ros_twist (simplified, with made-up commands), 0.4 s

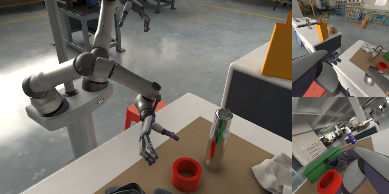R 724 -133 103, 93 -8 -36, -5 -99 9, 106, tips 17 -21 130, 29 122 133, 5 123 133, -18 123 129. L 340 166 411, 30 -48 -82, -63 -75 20, 106, tips 17 12 136, 28 -115 137, 6 -116 138, -18 -116 134. Camera 1034 -663 738, -50 66 -56, 80 60 0

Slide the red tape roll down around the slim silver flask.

right_twist: {linear: {x: 0.134, y: -0.017, z: -0.092}, angular: {x: 0.00, y: -0.03, z: -0.08}}
right_gripper: {position: 0.106}
right_thumb: {thumb_x: 0.000, thumb_y: 0.002, thumb_z: 0.005}
right_index: {index_x: -0.002, index_y: 0.001, index_z: -0.002}
right_middle: {middle_x: 0.000, middle_y: -0.003, middle_z: 0.000}
right_ring: {ring_x: 0.000, ring_y: 0.000, ring_z: 0.000}
left_twist: {linear: {x: 0.000, y: 0.000, z: 0.000}, angular: {x: 0.00, y: 0.00, z: 0.00}}
left_gripper: {position: 0.106}
left_thumb: {thumb_x: 0.000, thumb_y: 0.000, thumb_z: 0.000}
left_index: {index_x: 0.000, index_y: 0.000, index_z: 0.000}
left_middle: {middle_x: 0.000, middle_y: 0.000, middle_z: 0.000}
left_ring: {ring_x: 0.000, ring_y: 0.000, ring_z: 0.000}
